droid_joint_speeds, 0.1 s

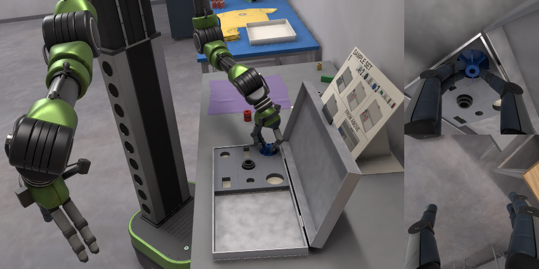R joints 42 64 22 -28 -115 -47, 529 -683 286, 0 0 -100, 100 0 0, 126, tips 0 -75 146, 12 74 147, -12 74 147. L joints -28 2 85 -22 -54 -143, 497 36 49, -2 0 -100, 100 2 -2, 21, tips 0 19 144, 12 -18 146, -12 -20 146. Torso joints 761. Base. Camera 1095 -836 778, -61 59 -53, 74 66 -12

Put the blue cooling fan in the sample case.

[0.00, 0.00, 0.00, 0.00, 0.00, 0.00, 0.00, 0.000, 0.000, 0.000, 0.000, 0.000, 0.000, 0.000, 0.000, 0.000, 0.00, 0.00, 0.00, 0.00, 0.00, 0.00, 0.94, 0.000, 0.060, 0.020, 0.000, -0.051, 0.010, 0.000, -0.060, 0.020, 0.000, 0.000, 0.000, 0.00]
